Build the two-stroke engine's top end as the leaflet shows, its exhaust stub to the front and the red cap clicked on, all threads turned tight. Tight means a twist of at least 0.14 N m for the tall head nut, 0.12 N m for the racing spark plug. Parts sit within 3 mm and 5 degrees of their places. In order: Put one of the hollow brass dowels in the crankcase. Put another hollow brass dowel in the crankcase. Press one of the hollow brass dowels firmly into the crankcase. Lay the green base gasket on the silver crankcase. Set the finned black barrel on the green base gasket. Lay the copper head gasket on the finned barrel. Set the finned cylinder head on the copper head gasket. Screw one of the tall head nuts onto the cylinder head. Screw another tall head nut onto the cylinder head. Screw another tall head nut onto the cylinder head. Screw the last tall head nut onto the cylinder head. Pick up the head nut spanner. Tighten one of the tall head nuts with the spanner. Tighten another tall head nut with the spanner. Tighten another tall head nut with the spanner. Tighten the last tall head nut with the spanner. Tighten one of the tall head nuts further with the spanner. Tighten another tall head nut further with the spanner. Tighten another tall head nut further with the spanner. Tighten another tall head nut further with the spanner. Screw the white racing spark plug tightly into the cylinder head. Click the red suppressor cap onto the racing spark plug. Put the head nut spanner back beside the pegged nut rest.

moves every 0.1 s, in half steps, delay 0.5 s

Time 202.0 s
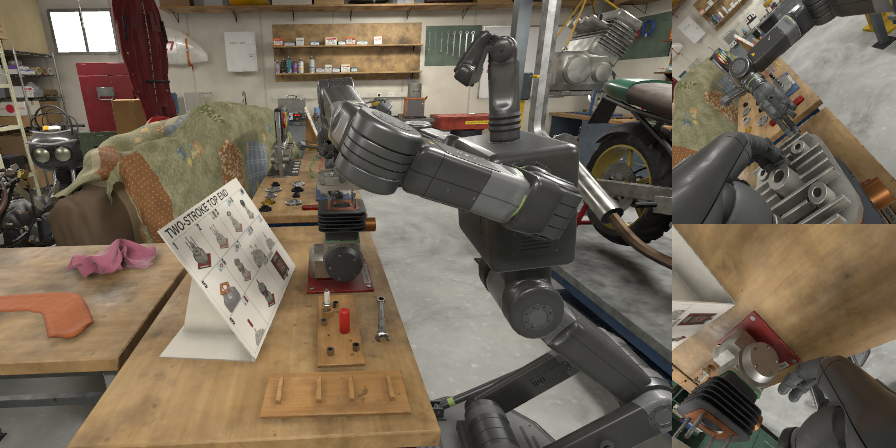C520 R499570547524500403498600500066t515506624i524587625m506588626r490540566l479539559e568544603 L502551491498599514504514401068t516494625i524412626m506411625r490457556l478458551e516523385

L503522492
L502514494
L502504497
hold
L504494498
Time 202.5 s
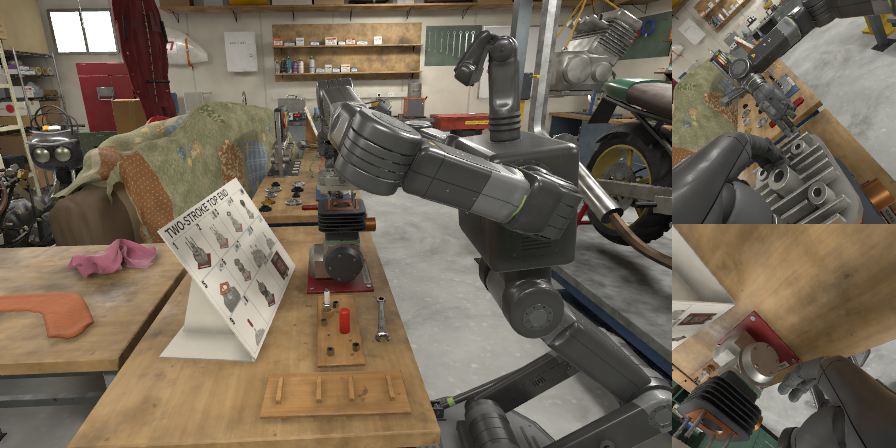C520 R499570547523500403498600500066t515506624i524587625m506588626r490540566l479539559e568544603 L502552491499599515504515401068t516494625i524412626m506411625r490457556l478458551e516523385

hold
hold
hold
hold
L502492497t503448485m501526495
hold
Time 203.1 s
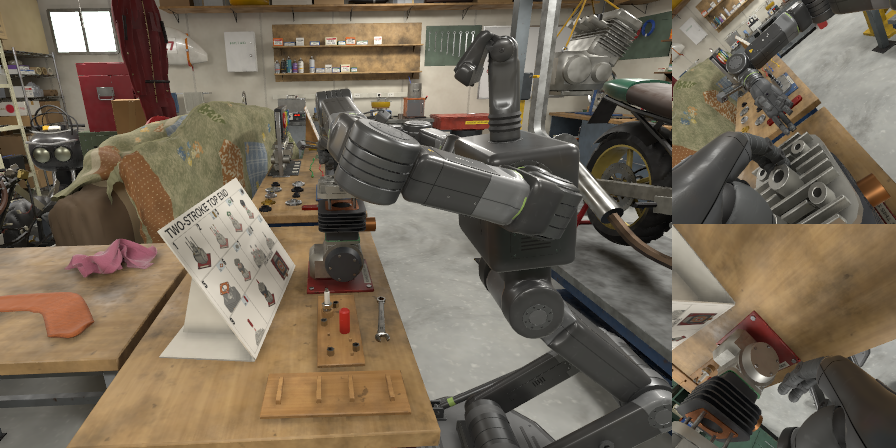C520 R499570547523500403498600500066t515506624i524587625m506588626r490540566l479539559e568544603 L502556491500599516505516401068t516494625i524412626m506411625r490457556l478458551e515526384

hold
L502508497
L502524497
L502534497
L502530497
L504524498e498508499
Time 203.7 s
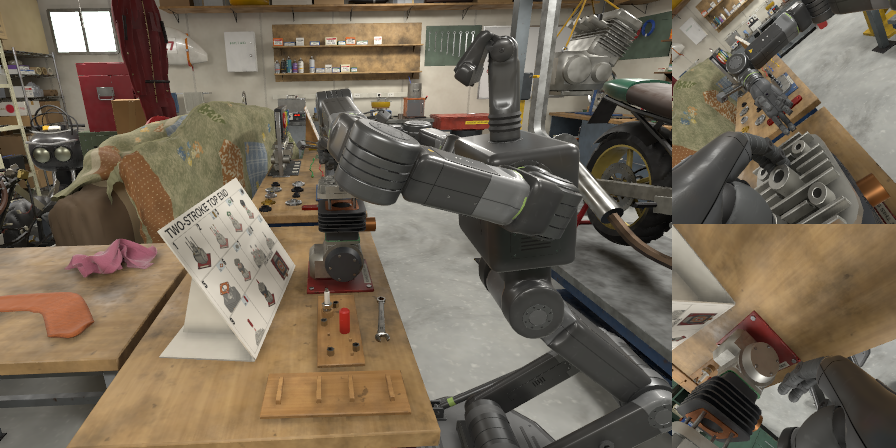C520 R499570547523500403498600500066t515506624i524587625m506588626r490540566l479539559e568544603 L502556490500599516505516401068t515494625i524412626m507411626r490457556l478458551e515526384

L504518498e499504502
hold
L502500497
L502498497501500498500
Lt505448484i496528496m500526494
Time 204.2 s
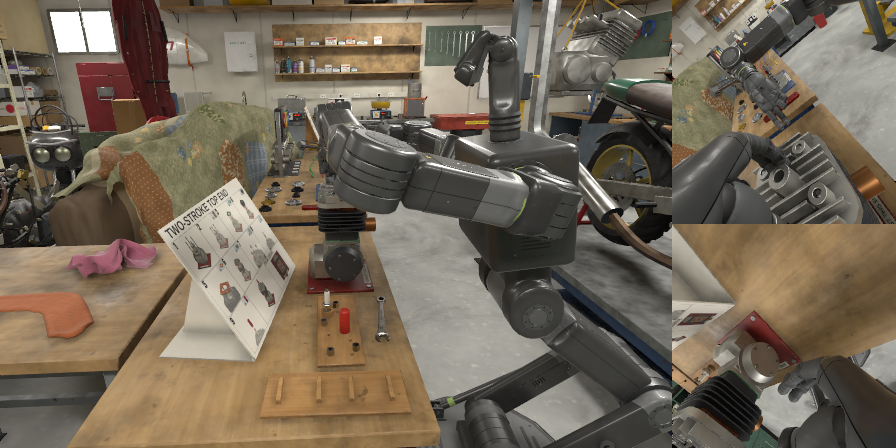C520 R499570547523500403498600500066t515506624i524587625m506588626r490540566l479539559e568544603 L502563490500599516505516401068t515494625i524412626m507411626r490457556l478458551e515529383

hold
L502500497500500500500t502472497i498514500m500514499
Lt500500501i501500500m500500501
Lt500501500i500499500m500499500
Lt500501500i500499500m500499500
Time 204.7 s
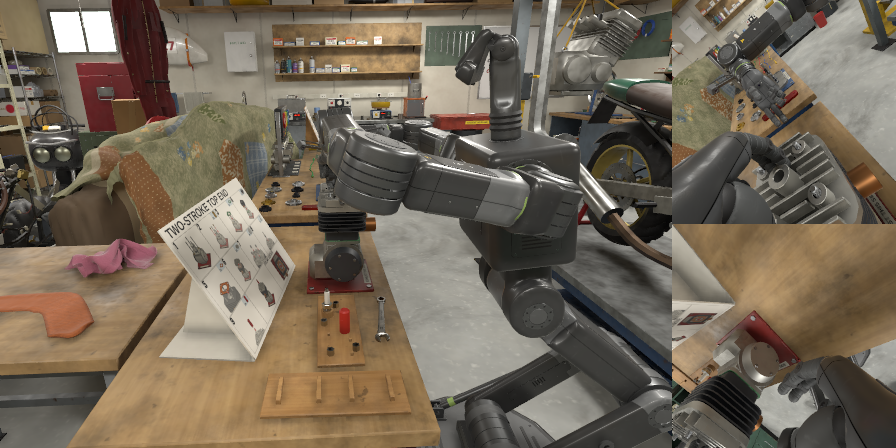C520 R500570547523500403498600500066t515506624i524587625m506588626r490540566l479539559e568543603 L502565490501599516505516401068t514494624i524412626m507411626r490457556l478458551e515529383

Lt500501499i500498500m500498499
L501498498t500502499i500498500m500498500
L501488498t501507499i499492500m500492500r500502504l501502502
L503472499t501509500i499490500m500488500l501503503
L504450498t501505501i499494500m500492500r500502507l500502505
L502434497t500500501i499500500m500500499r500500504
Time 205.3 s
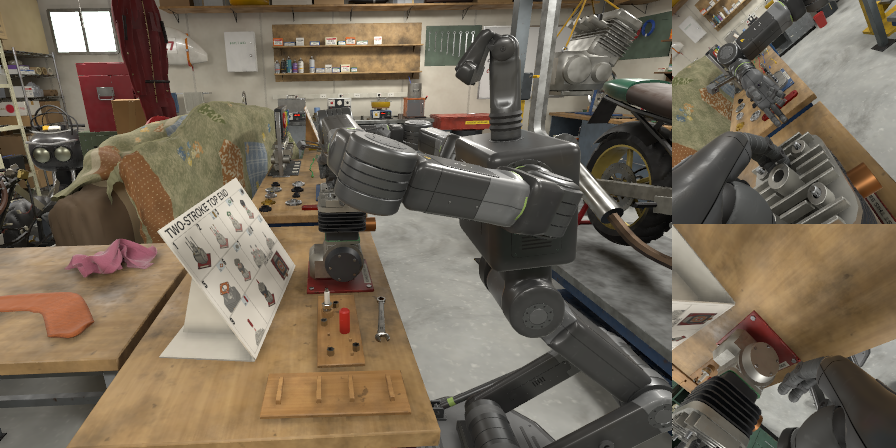C520 R499570547523500403498600500066t515506624i524587625m506588626r490540566l479539559e568543603 L502565490501599516505516401073t514497624i525409626m506409626r490457556l478458551e515530382

L502430497i500503500m500504500r500500504l501500503
L501438498t500498500i500504500m500505500l501500502e508468510
L503456499t500498500i500504500m500505500r500500502
L501474498l500500502
Lr500501501
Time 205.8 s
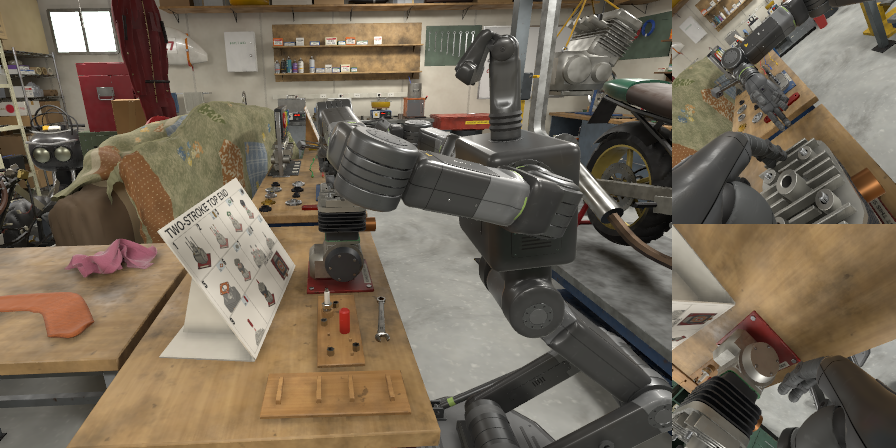C520 R499570547523500403498600500066t515506624i524587625m506588626r490540566l479539559e568543603 L502559490501599516505516401092t515505624i524399626m506397626r490459562l478461555e515528383

hold
Lr500501501
hold
hold
R502492497 L504494498e495508504
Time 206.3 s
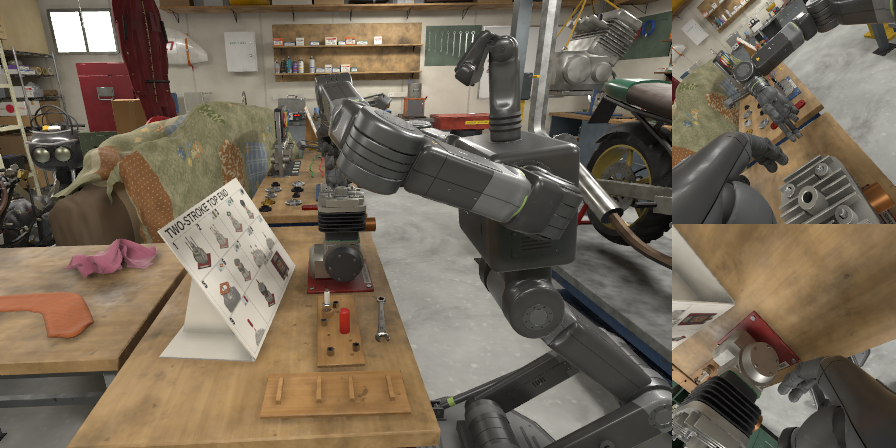C520 R500570547523500403498600500066t515506624i524587625m506588626r490540566l479539559e568544603 L502548490501599516505515401082t515502625i524405626m506405625r490459565l479461559e516522385

R504480498 L506482499
R504462498 L507464497501500503500
R504466498 L504466498
L504480498
hold
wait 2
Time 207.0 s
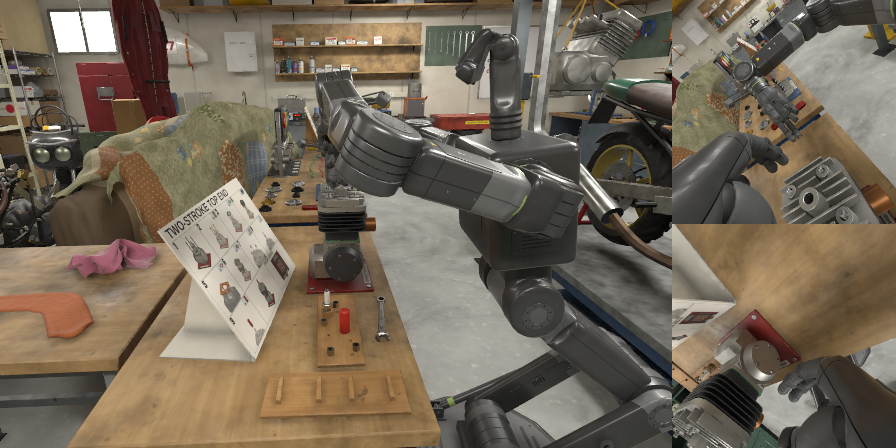C520 R500568547524500403498600500066t515506624i524587625m506588626r490540566l479539559e568543603 L503547490501599516505516401082t515502625i524405626m506405625r490460566l479461559e516523385

hold
hold
hold
hold
hold
hold
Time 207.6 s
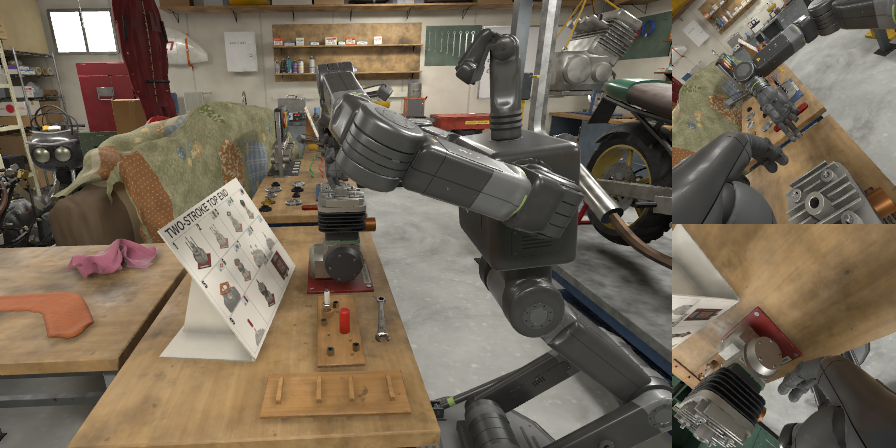C520 R500565547523500403498600500066t515506624i524587625m506588626r490540566l479539559e568542602 L503543490500599516505516401082t515502625i524405626m506405625r490460566l479461559e516521386

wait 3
B500498500
B501491500
B503478501
B505464502
B506453503
B506448502
B506447502
B506451502
B505460502
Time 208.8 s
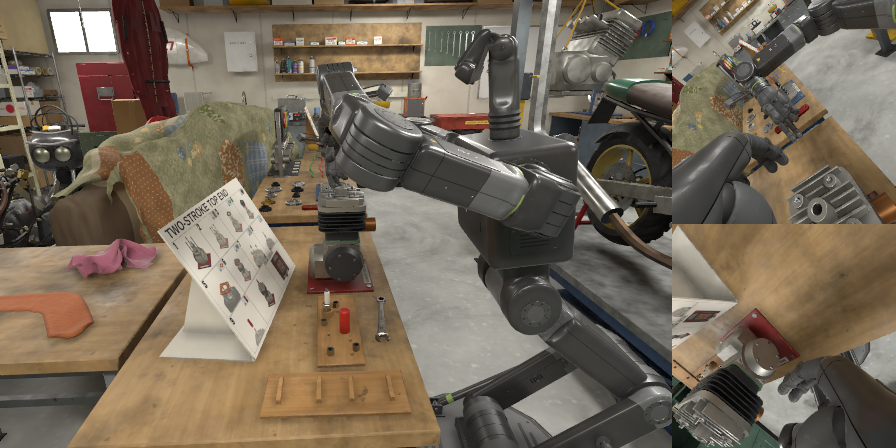C520 R499564550524501403498600500066t515506624i524587625m506588626r490540566l479539559e568542606 L502543494500599516505516401082t515502625i524405626m506405625r490460566l479461559e516521389

B503472501
B502486501
hold
hold
hold
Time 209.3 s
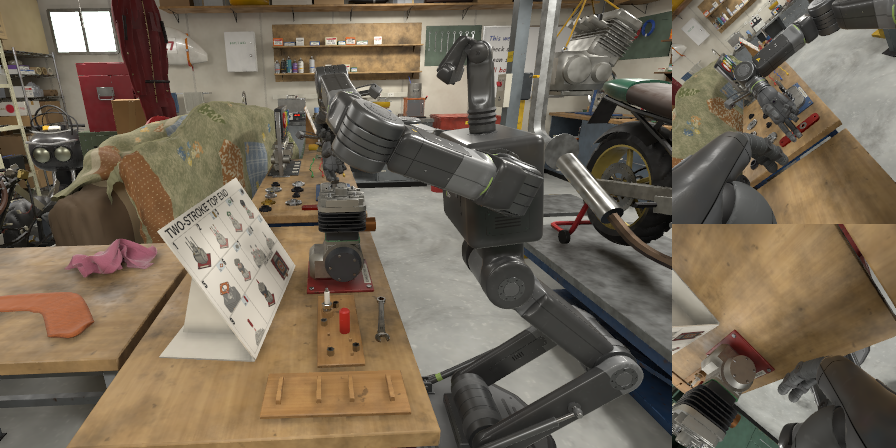C520 R496565578524500403498600499066t515506624i524587625m506588626r490540566l479539559e564542631 L500543522500599515506515401082t515502625i524405626m506405625r490460566l479461559e514521414

hold
hold
hold
hold
hold
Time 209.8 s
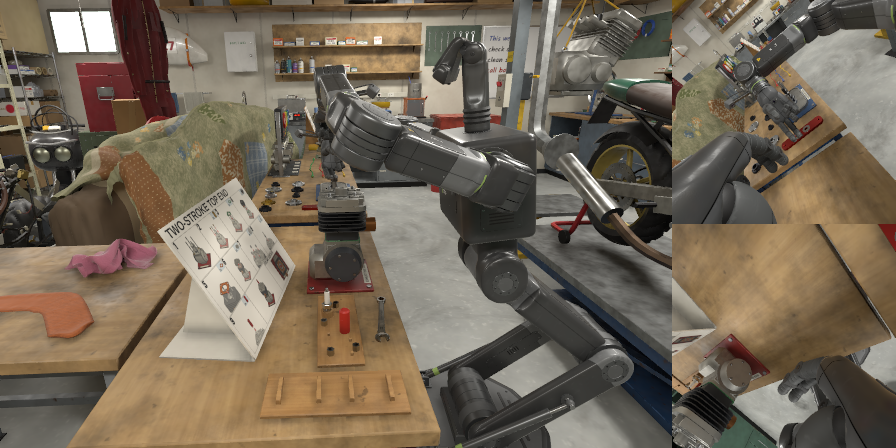C520 R495564581525501403498600500066t515506624i524587625m506588626r490540566l479539559e563542639 L499543525500599516506516401082t515502625i524405626m506405625r490460566l479461559e514522420

R502494497 L502496497
R503484499e500504500 L506484499e487516513
R504466501 L507468500
R506464499 L506464499
hold
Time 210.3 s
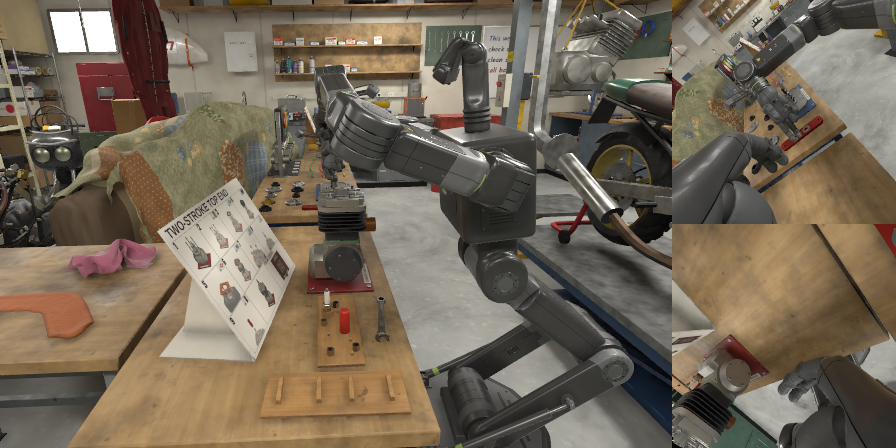C520 R495565582525500403498600499066t515506624i524587625m506588626r490540566l479539559e563542639 L499543526500599516506516401082t515502625i524405626m506405625r490460566l479461559e513521421

L502492497499500502500
hold
hold
R501498498
hold
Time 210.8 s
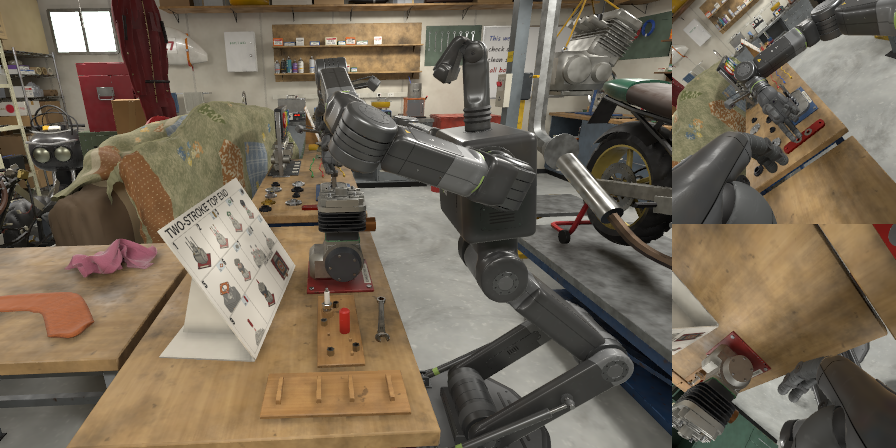C520 R495560582524500403498600500066t515506624i524587625m506588626r490540566l479539559e563542639 L499539526500599516506516401082t515502625i524405626m506405625r490460566l479461559e512523423

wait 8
R501500498e500494500 L501500498e500498500
Re501486498 Le503492499
Re501476498 L502500497e505486496
Re502470497 Le506484495
Re502464497 Le508480496
Re501464496 Le507480497
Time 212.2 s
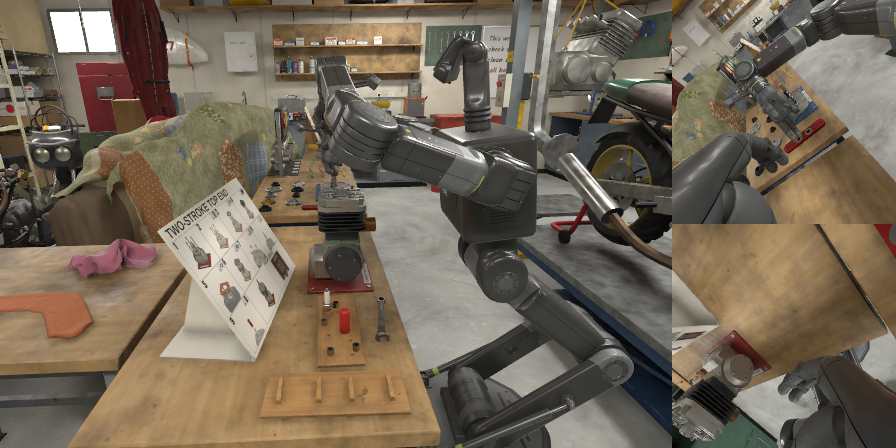C520 R495559582525500403498600500066t515506624i524587625m506588626r490540566l479539559e563542639 L499539526499599515506515401082t515502625i524405626m506405625r490460566l479461559e512522423

Re499468497 L501502498e505480496
Re499466497 Le505480496
R502498497e501462496 Le507476497
Re499458494 L504498498e507474497
Re498458496 Le507472497
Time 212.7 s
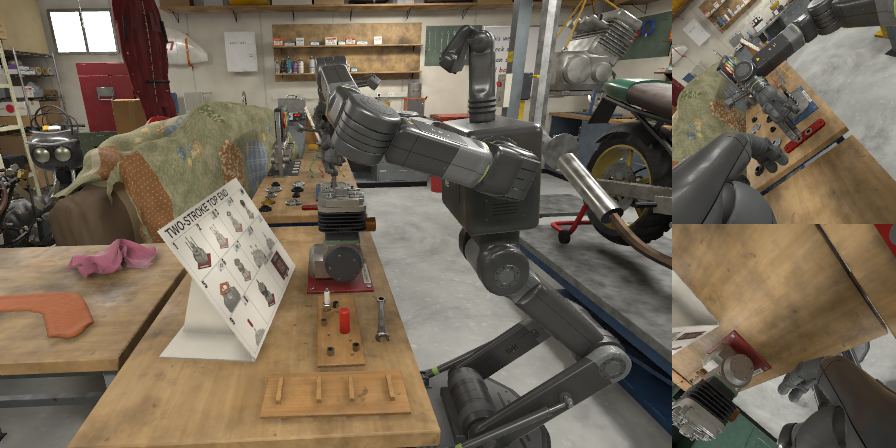C520 R495560582525500403498600499066t515506624i524587625m506588626r490540566l479539559e563536638 L499538526499599515506515401082t515502625i524405626m506405625r490460566l479461559e514519422

R501496498e498464496 L502498497e505478496
Re498476496 L499498497e503486499
R501496498 Le501492503
hold
L504498498
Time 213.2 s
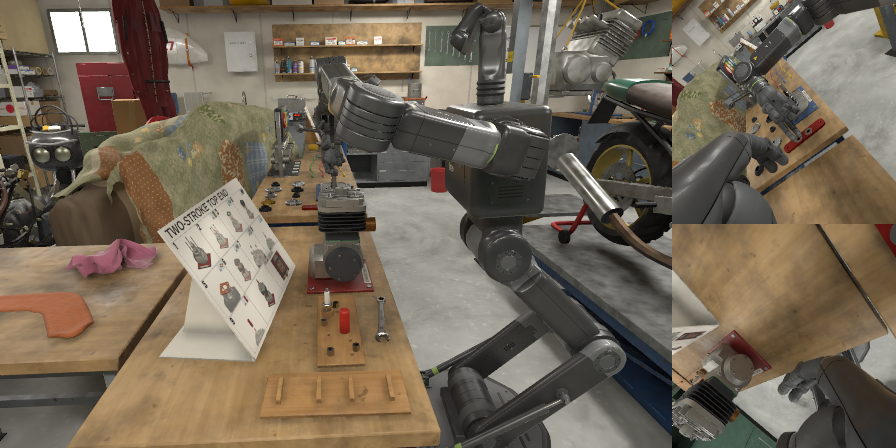C520 R495560582525500403498600499066t515506624i524587625m506588626r490540566l479539559e563528637 L499539526499599515506515401082t515502625i524405626m506405625r490460566l479461559e515513421

hold
hold
hold
hold
Li500499500m500501500
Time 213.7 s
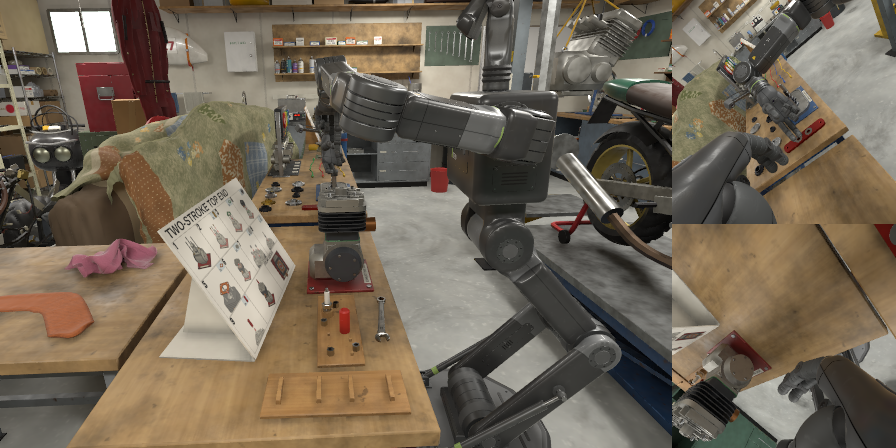C520 R495560582525500403498600500066t515506624i524587625m506588626r490540566l479539559e562523637 L499539526499599515506515401082t515502625i524405626m506405625r490460566l479461559e516510421

Lt500503500i497496500m499514498
Lt500507499i494493499m499536483
Lt500509499i493492498m500546461
Lt501507499i495494498m501533456
Lt500504499m501513469
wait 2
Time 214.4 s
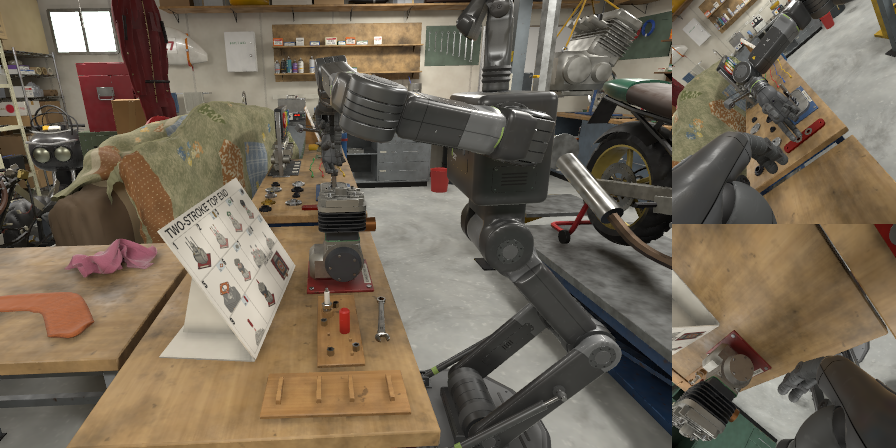C520 R495560582525500403498600500066t515506624i524587625m506588626r490540566l479539559e563523637 L499539526499599515506515401082t515502625i523403626m506409625r490460566l479461559e516510420

hold
hold
hold
hold
hold
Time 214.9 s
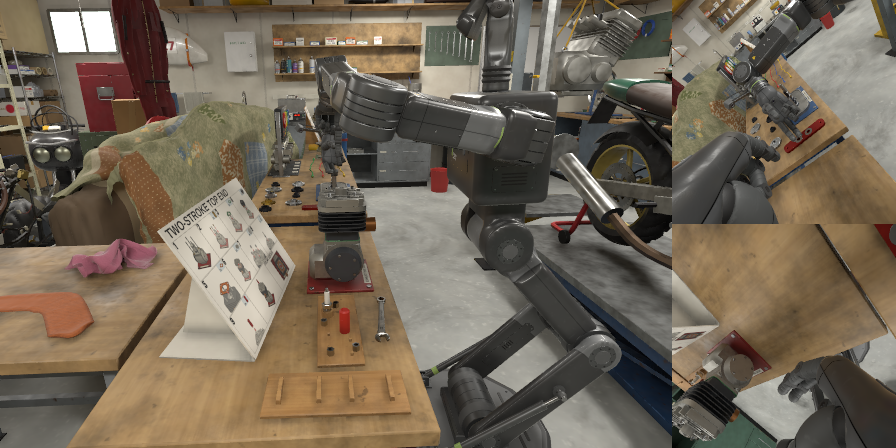C520 R495560582525500403498600500066t515506624i524587625m506588626r490540566l479539559e563523637 L499539526499599515506515401072t515512623i516394624m506456575r490460566l479461559e516510420

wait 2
L502498494500498500500t500497501i499503501
L501504474500486500500t500489502i499512502
L500510447497472501500t500484501i500516501
L501520413497454501500t500487500i500513500
L501524392496442499500t500491500i500510500e560474405
L500528379497434498500t500490500i500512500
L501528375497430498500t500486500i500512500
L499530374497428498500i500512500
L498530375495428497500t500490500i500512500
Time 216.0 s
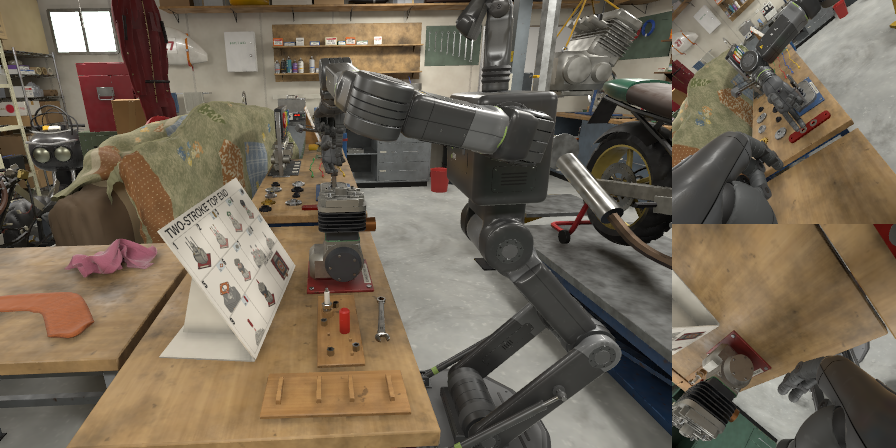C520 R495560582525500403498600500066t515506624i524587625m506588626r490540566l479539559e563523637 L499540520497599514517514403052t515499625i515409625m506456575r490460566l479461559e518509416

L498530375496430495500t500491500i500505500
L498532375496430495500t500492500i500505500e566512443
L498532372496428495500t501488497i502515496m500500499r500500499l500500499
L498532372496428495500t500499500i500502500m501500500r499500500l500500501
L496532371496428495500t501492498i501507498l500499500
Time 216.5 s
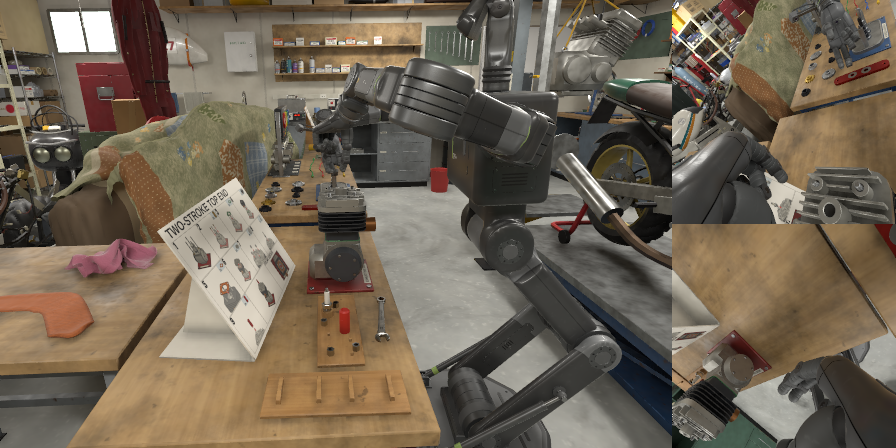C520 R495559582525500403498600500066t515506624i524587625m506588626r490540566l479539559e563523637 L498547492492599509566512426026t515482624i515426626m506456574r490460566l479461559e534507394

L496532371497430493500t502478492i503519492m500500497r500499498l500499498
L495532373499430494500t500502501i499496501m499500500r500500501l501500500
L497532374499430494500t499510503r500500501e552520473
L495534373499428494500l500500501
L497538374499430494500
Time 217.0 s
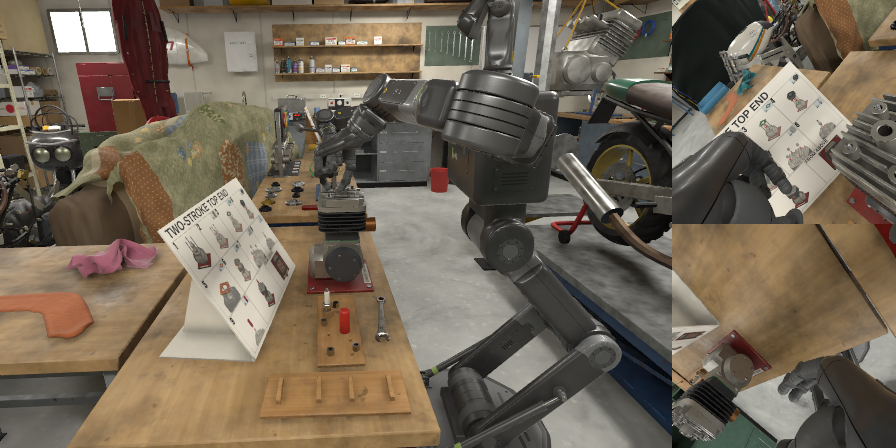C520 R496559582525500403498600500066t515506624i524587625m506588626r490540566l479539559e562523637 L498555462493600503596508474010t515471624i516437624m507456574r490460566l479461559e550511380

L495554383501434496500
L496572396501442496500
L497594416501454496500
L498608436501466496500
L499620463499480497500e493520500
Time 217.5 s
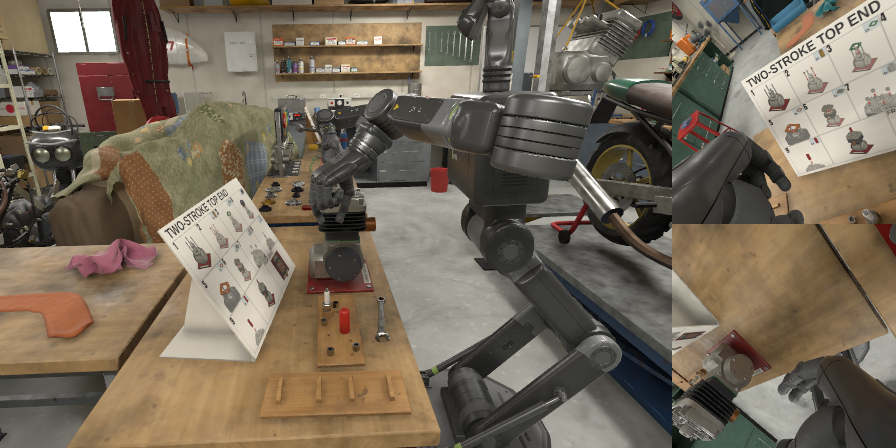C520 R496559582525500403498600500066t515506624i524587625m506588626r490540566l479539559e562523637 L497563432496600500595503531012t515472624i515434625m506456574r490460566l479461559e563517373

L500624483500490500500e478518507
L501624496
L500618500
L502594501
L502570501
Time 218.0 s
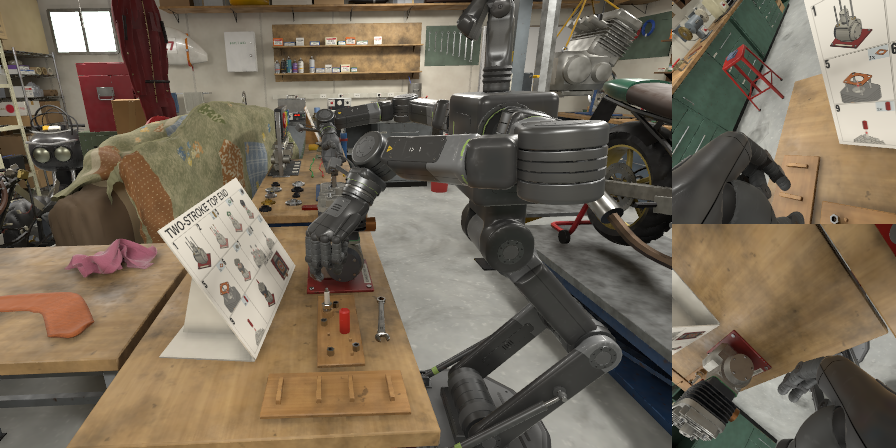C520 R496559582525500403498600500066t515506624i524587625m506588626r490540566l479539559e563523637 L496583411500600500576500565013t515473624i515434625m506456574r490460566l478461559e569524370

L500538500
hold
L500498500
hold
hold
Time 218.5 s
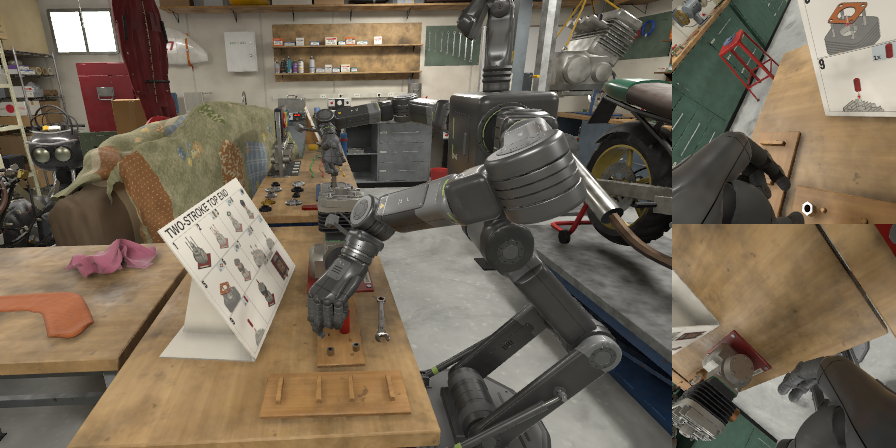C520 R495559582525500403498600500066t515506624i524587625m506588626r490540566l479539559e563523637 L496610410500600500574500567013t515473624i515434625m506456574r490460566l478461559e563529372

hold
hold
L499500502
hold
hold
hold
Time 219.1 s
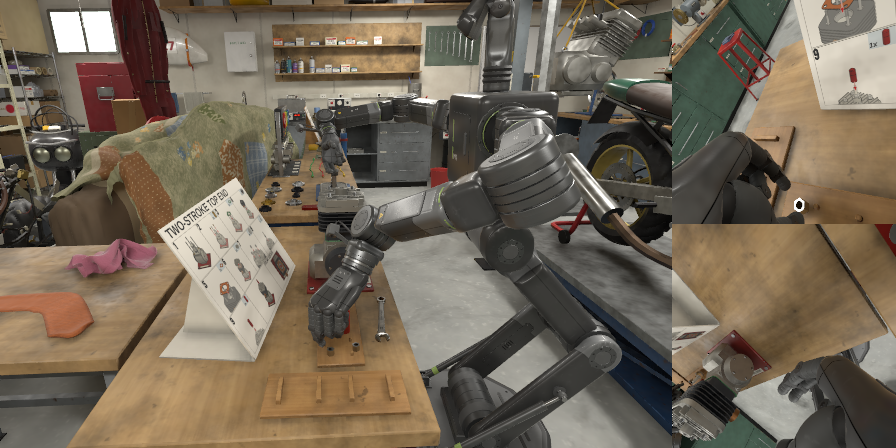C520 R496559582525500403498600500066t515506624i524587625m506588626r490540566l479539559e563523637 L496613410500600500574500567013t515473624i515434625m506456574r490460566l478461559e562531373

L501514496500490500500
L502528494498482499500
L502536494498484499500
L501528496
L501518498
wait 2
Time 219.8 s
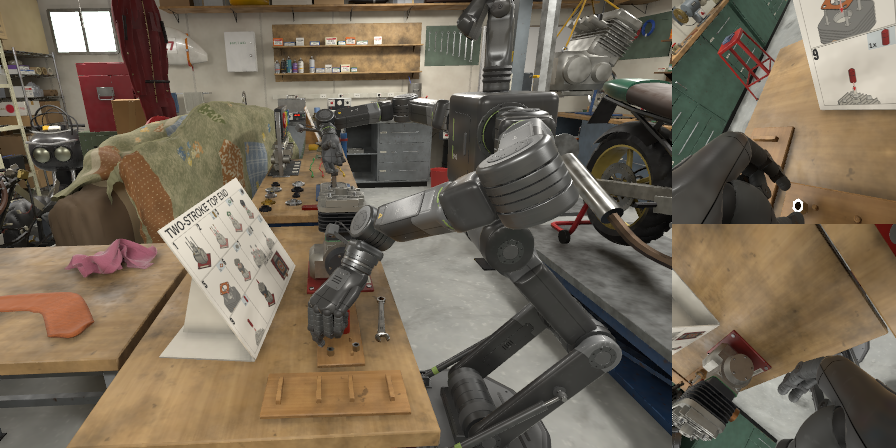C520 R496559582525500403498600500066t515506624i524587625m506588626r490540566l479539559e562523637 L496614410500600500573500568013t515473624i515434625m506456574r490460566l478461559e561531373

hold
hold
Lt500495500i500505500
hold
Lt500495500i500505500
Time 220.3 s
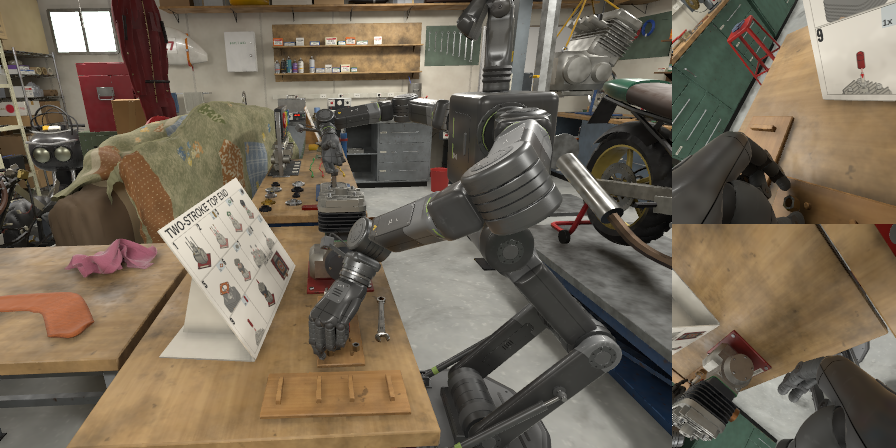C520 R496559582525500403498600500066t515506624i524587625m506588626r490540566l479539559e562523637 L496620410500600500568500573013t515473624i515434625m506456574r490460566l478461559e557534375

L503502499t500495500i501506500
Lt500496500i501506500
Lt500496500i501508500
Lt500495500i501508499
Lt500497499i501507498
Lt501492497i502510496m500500498r500500498l501500498
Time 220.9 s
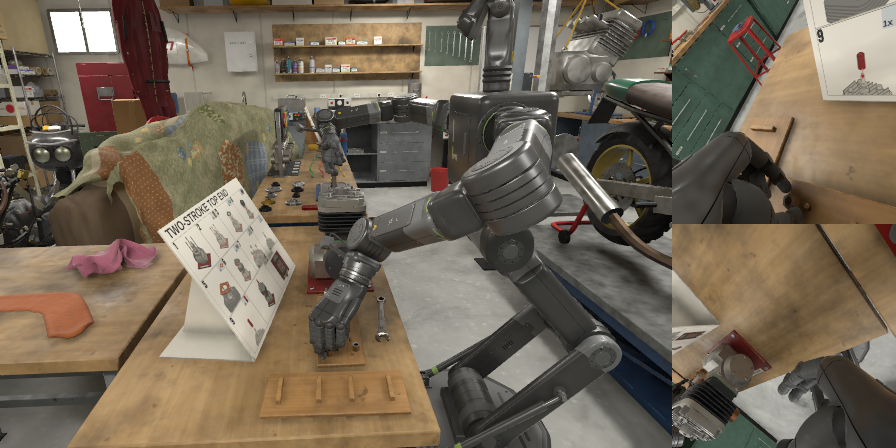C520 R496559582525500403498600500066t515506624i524587625m506588626r490540566l479539559e563523637 L496620409500600499568501573006t515468624i515437626m506456574r490460566l478461559e557534375

Lt501489496i502512495m500500497r500500497
Lr500500497l501500497
Lt501489496i502512496m500500497r500500497
Lt501489497m500500497r500500497l501500498
Lm500500497r500500497l500500498
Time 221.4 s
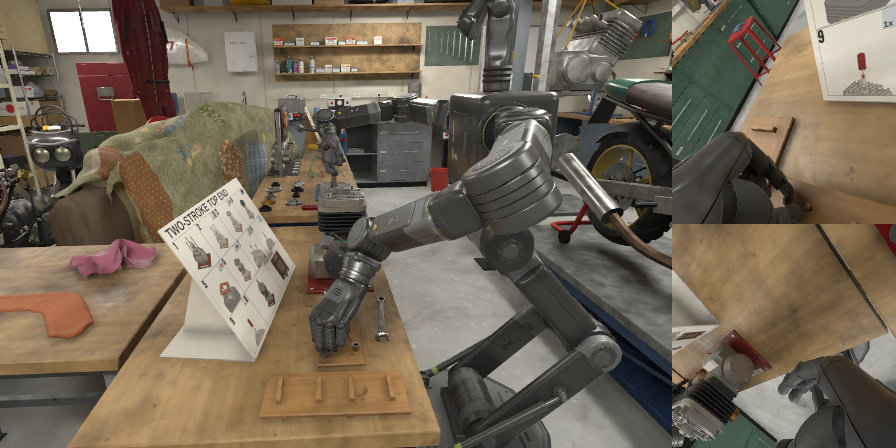C520 R496559582525500403498600500066t515506624i524587625m506588626r490540566l479539559e562523637 L496620409500600499568501574002t515465625i516441627m506456574r490460566l478461559e557534375

Lm500500497r500500497l500500498
L502500501e497494501
L502492501m500500497r500499497l500499498e501492498
L502482501e505488496
L501470498m500500497l500499498
L501458498
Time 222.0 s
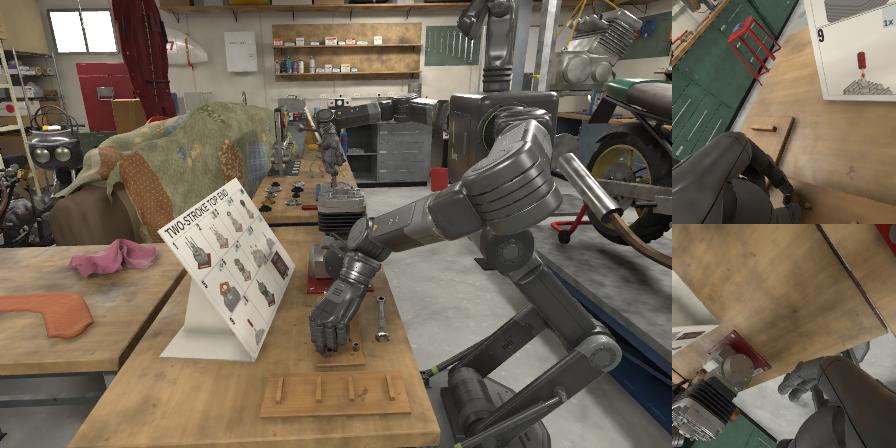C520 R496559582525500403498600500066t515506624i524587625m506588626r490540566l479539559e562523637 L496620409500600499568501574001t515464624i516441626m506456569r490460561l479460555e557534375

L500434500m500499498r500499499l500499499
L502408501
L501382506
L504370512500498500500r499498499
L505368535500492500500e491462503
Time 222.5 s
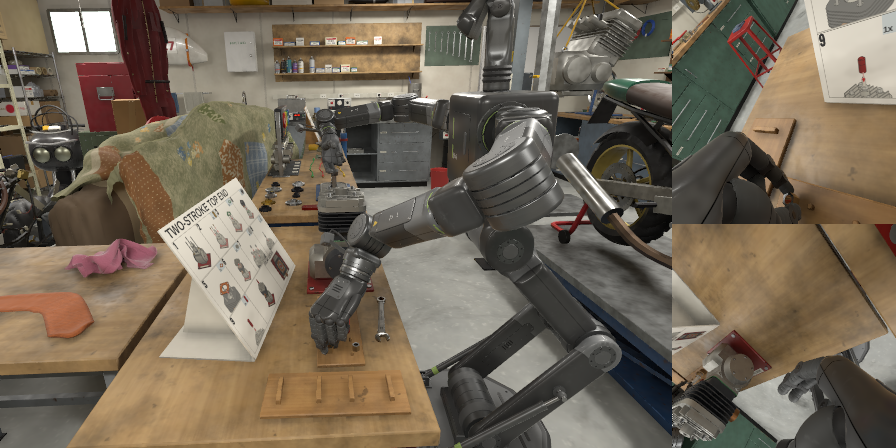C520 R495559582525500403498600500066t515506624i524587625m506588626r490540566l479539559e563523637 L496617410500600500568500573001t515464625i516441626m506456565r490459557l478459552e558532374

L507378561500486500500e456458518
L511398590500482500500e418456538
Re502498501 L514416611501478498500e394452559
L516430625501474498500e380436580
L516436629501472498500e383406604
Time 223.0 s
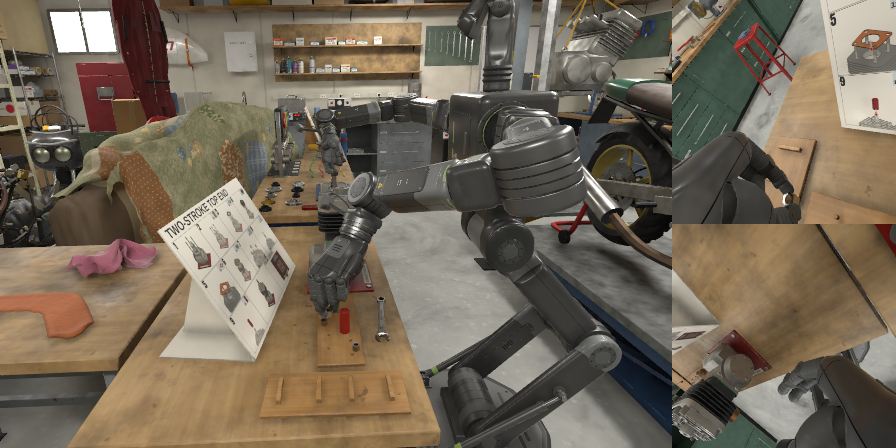C520 R496559582525500403498600500066t515506624i524587625m506588626r490540566l479539559e562523637 L496595411500600500568500574002t515464625i516441626m506455563r490458556l478458551e564527372

L517440628498472499500e399378622
L519442627498472499500t502489496e423364641
L518436629500472500500e450356655
L520438630500472500500e477358664
L519438627500472500500e506366669
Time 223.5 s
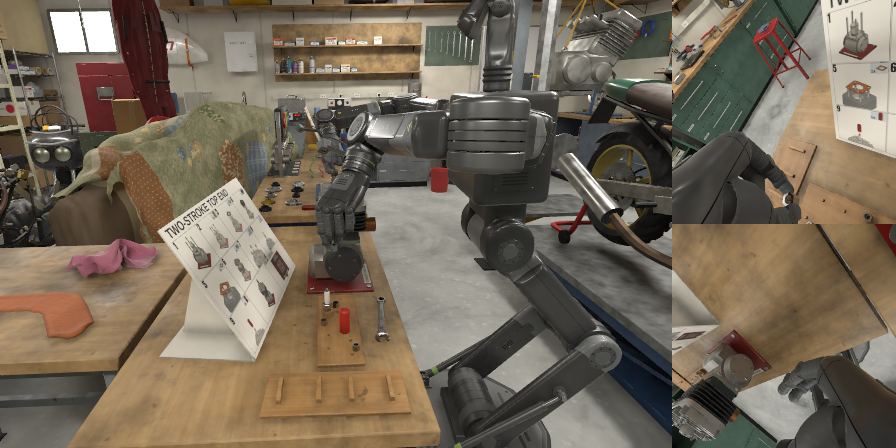C520 R496559582525500403498600500066t515506624i524587625m506588626r490540566l479539559e562522637 L499572431500600500556500583002t515464625i516441626m506455563r489457556l478458551e547516381

L518438626500472500500e519392663
L519438625503472499500e518432643
L519440625503474499500e503472623
L519446625503474499500e493498616
L517460621500474500500e481520608
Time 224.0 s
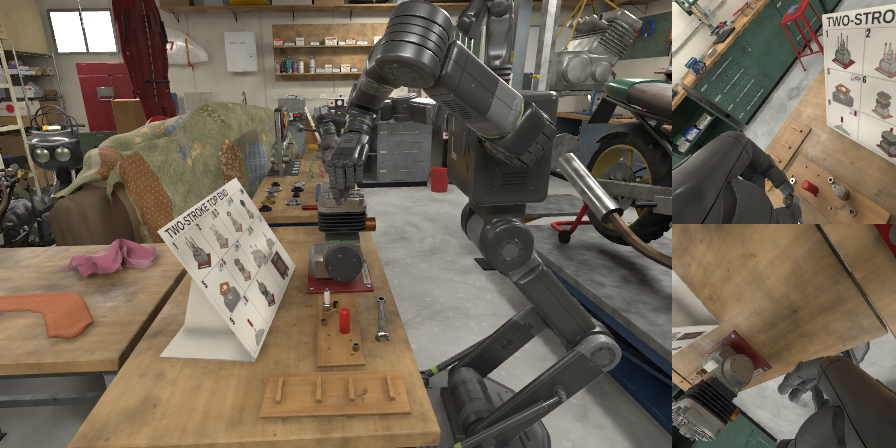C520 R495559582525500403498600500066t515506624i524587625m506588626r490540566l479539559e562522637 L503558462500600499536501593002t516464624i516441626m506455563r489457556l478458551e530485414

L514514592501480498500e456556579
L511566558501488498500e447572553
L505588521e461556532
L501574503502498501500e487524525
L502540497
